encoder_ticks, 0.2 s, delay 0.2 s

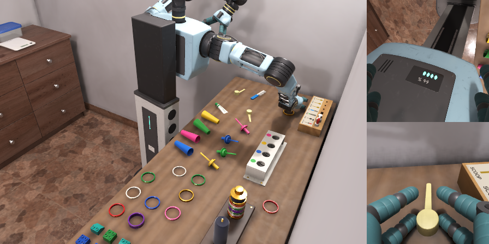R joints 77 92 -128 99 -90 -28 -97, 473 -482 810, 92 10 -39, 11 -99 0, 19, tips 19 -18 130, 19 17 131, -19 20 131, -19 -21 131. L joints 124 -11 -90 81 -24 108 9, 196 -74 1138, -49 34 -80, -6 -93 -36, 112, tips 19 66 131, 19 -66 131, -19 -66 131, -19 66 131. Torso joints 666. Base. Camera -953 -949 1665, 60 54 -59, 67 -74 0
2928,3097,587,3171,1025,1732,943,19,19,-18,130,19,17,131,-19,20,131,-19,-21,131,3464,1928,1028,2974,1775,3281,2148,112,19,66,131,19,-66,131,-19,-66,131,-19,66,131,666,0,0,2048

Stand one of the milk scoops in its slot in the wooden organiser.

2938,3123,604,3193,1015,1761,940,6,19,-13,129,19,9,128,-19,9,128,-19,-10,128,3464,1928,1028,2975,1775,3281,2149,112,19,66,131,19,-66,131,-19,-66,131,-19,66,131,666,0,0,2048
